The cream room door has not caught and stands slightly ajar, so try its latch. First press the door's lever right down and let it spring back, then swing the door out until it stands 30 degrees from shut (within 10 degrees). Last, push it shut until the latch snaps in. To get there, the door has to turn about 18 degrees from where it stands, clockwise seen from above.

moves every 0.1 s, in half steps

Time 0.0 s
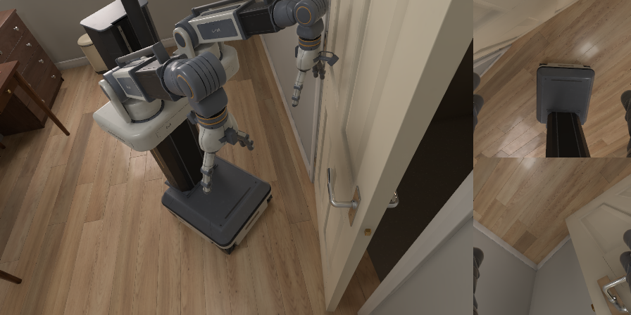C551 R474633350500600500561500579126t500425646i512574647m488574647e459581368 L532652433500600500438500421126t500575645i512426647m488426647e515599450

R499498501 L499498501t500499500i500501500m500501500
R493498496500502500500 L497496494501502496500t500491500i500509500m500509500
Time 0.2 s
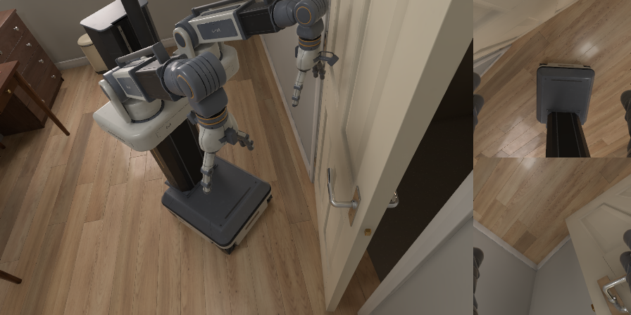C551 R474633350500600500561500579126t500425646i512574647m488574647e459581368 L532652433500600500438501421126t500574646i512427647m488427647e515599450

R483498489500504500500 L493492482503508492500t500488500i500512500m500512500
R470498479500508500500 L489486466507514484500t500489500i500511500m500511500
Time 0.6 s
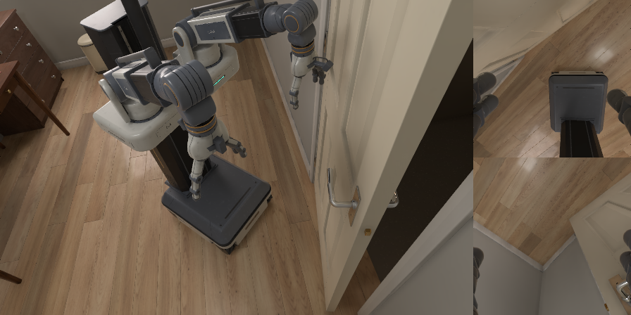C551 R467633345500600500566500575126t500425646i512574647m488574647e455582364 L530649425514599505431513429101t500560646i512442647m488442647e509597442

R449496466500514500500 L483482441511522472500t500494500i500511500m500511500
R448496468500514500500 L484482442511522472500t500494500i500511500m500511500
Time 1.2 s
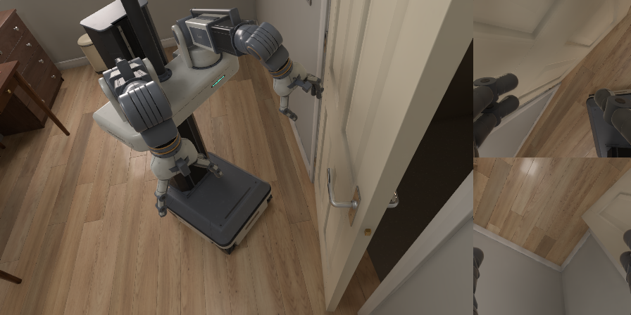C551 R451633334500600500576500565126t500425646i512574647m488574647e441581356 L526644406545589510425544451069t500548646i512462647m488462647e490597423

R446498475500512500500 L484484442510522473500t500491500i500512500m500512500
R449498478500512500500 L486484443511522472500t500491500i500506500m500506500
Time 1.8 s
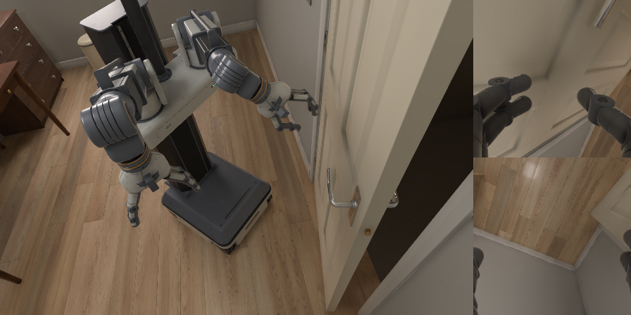C551 R439633329500600500582500557126t500425646i512574647m488574647e431581351 L522639388571570506433570475042t500532646i512473646m488473646e474602408

L486484443511524472500t500495500i500501500m500501500
R499498501 L484484445511524472500t500494499i500504499m500504499
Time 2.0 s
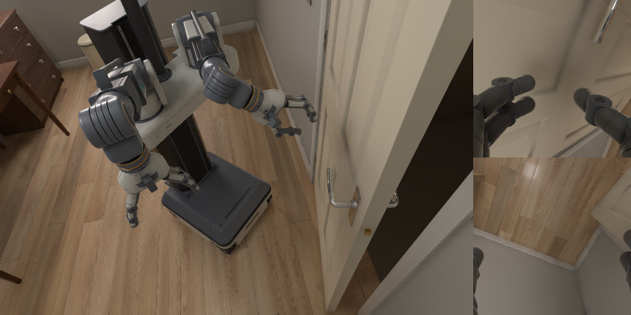C551 R439633328500600500582500557126t500425646i512574647m488574647e430581350 L521638381578562503439577484035t500528645i512476646m488476646e469605404

L486484446511524472500t500487497i500508498m500508498
L486484446510522473500t500499500i500498500m500498500
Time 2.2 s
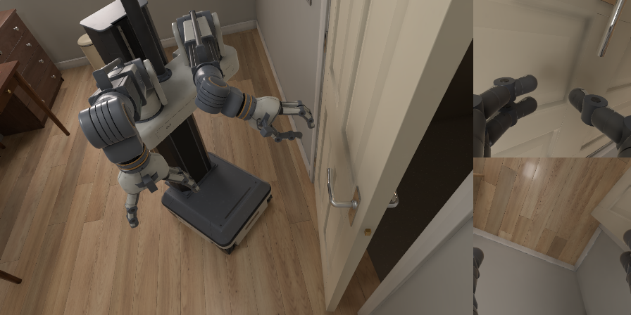C551 R439633328500600500582500557126t500425646i512574647m488574647e430582350 L520636375584554499446584492025t500522644i512480645m488480645e465607401

L486484446510522473500t500503501i500496501m500496501
L489486455508518477500
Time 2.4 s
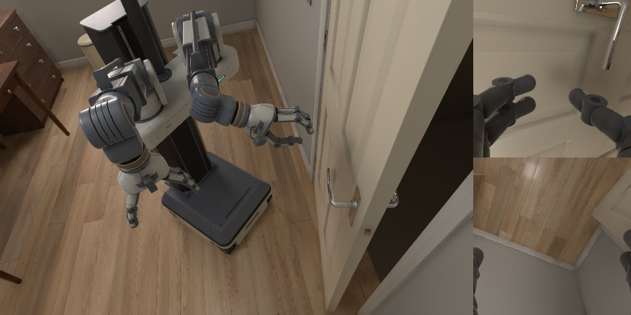C551 R439633328500600500582500557126t500425646i512574647m488574647e430582350 L518634369588546494454589499032t500525645i512476646m488476646e462610398

L493490470506514483500
L496494484501508490500
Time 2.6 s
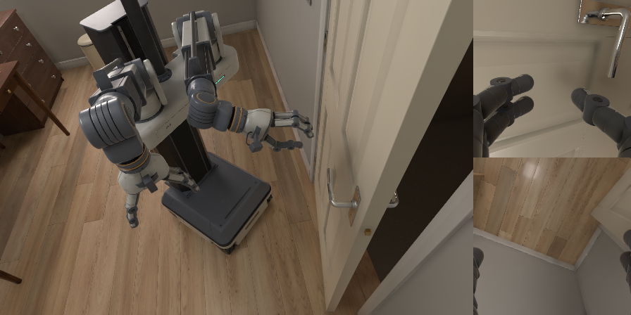C551 R439633328500600500582500557126t500425646i512574647m488574647e430582350 L518633366590542491458591502035t500527645i512475646m488475646e460612397

hold
hold
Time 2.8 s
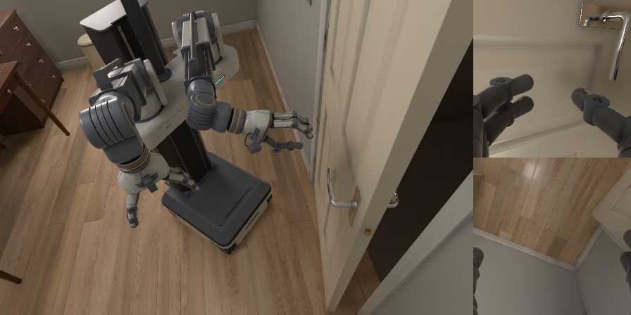C551 R439633328500600500582500557126t500425646i512574647m488574647e430582350 L517633366591541490459591502035t500527645i512475646m488475646e459613396

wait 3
R500494506 L500494506
L501494507
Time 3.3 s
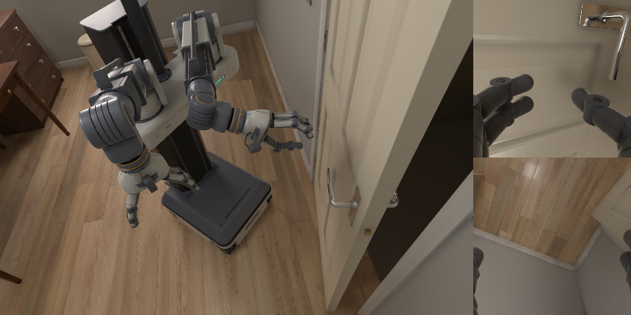C551 R439633328500600500582500557126t500425646i512574647m488574647e430581350 L518633366591541490459591502035t500527645i512475646m488475646e459612397

hold
hold
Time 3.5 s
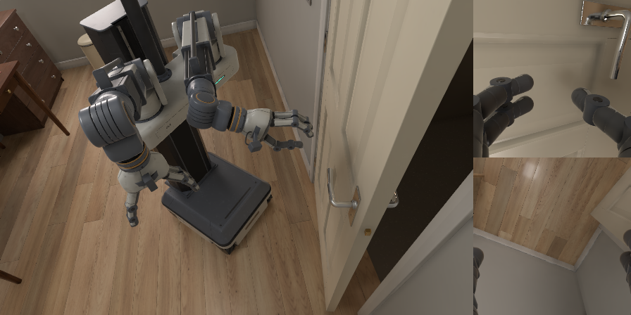C551 R439632329500600500582500557126t500425646i512574647m488574647e430581351 L518633367591541490459591502035t500527645i512475646m488475646e459612397

hold
R499500501 L499500501
R500510503e497512500 L499510501e500512500
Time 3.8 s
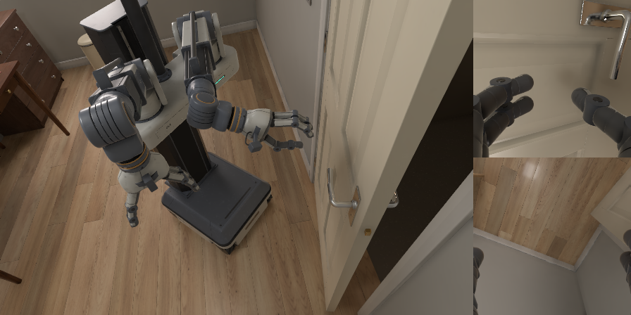C551 R439633329500600500582500557126t500425646i512574647m488574647e430581351 L518633366591541490459591502035t500527645i512475646m488475646e459612397

R500524503e499528501 L500524503e500526500
R500538503e499542501 L500538503e500540500
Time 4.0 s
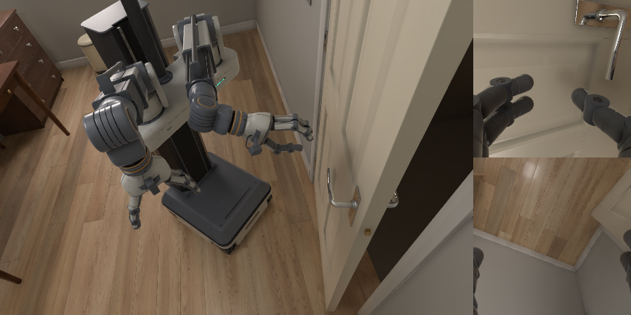C551 R439637329500600500582500557126t500425646i512574647m488574647e430584351 L518637366591541490459591502035t500527645i512475646m488475646e459615397

R500546503e499550501 L500548503e500550500
R500556503e499556501 L500556503e500556500
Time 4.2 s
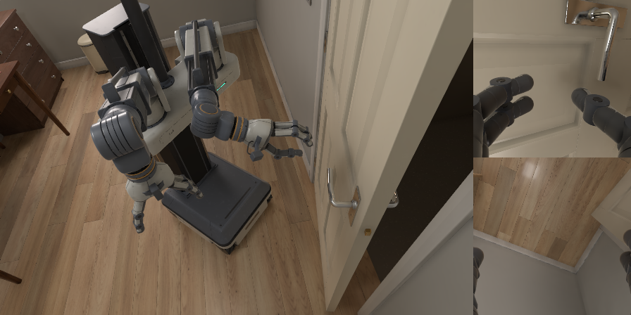C551 R439642329500600500582500557126t500425646i512574647m488574647e430589351 L518643366591541490459591502035t500527645i512475646m488475646e459620397

R500552503e499552501 L500552503e500552500
R499540501e499542501 L500540503e500542500
